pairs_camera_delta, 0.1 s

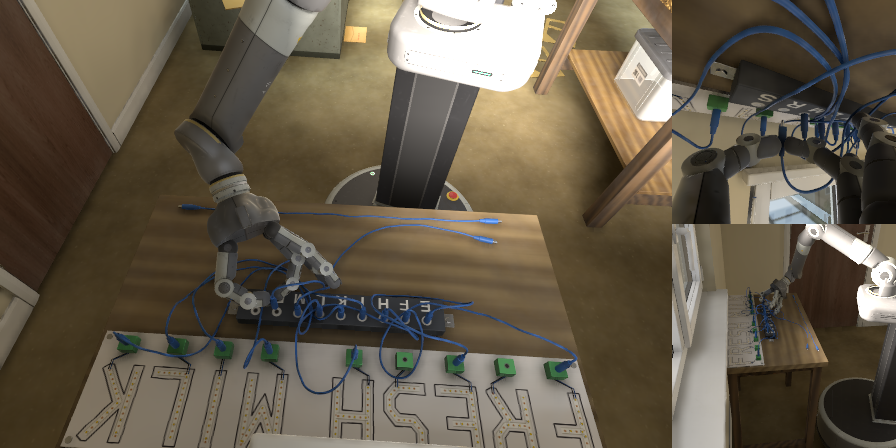R -99 121 620, 37 93 1, 89 -36 27, 3, tips 0 -16 159, 30 95 176, 0 10 161, -30 95 176. Base. Camera 645, 2 -58 -82

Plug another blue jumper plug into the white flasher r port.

position x=+0 y=+3 z=+6 rotation rx=-0.7 ry=-0.1 rz=+0.1 grip=-3 thumb thumb_x=+0 thumb_y=+14 thumb_z=-9 index index_x=+0 index_y=-1 index_z=+0 middle middle_x=+0 middle_y=-20 middle_z=-13 ring ring_x=+0 ring_y=+0 ring_z=+0 | base forward=+0 left=+0 turn_left=+0.0
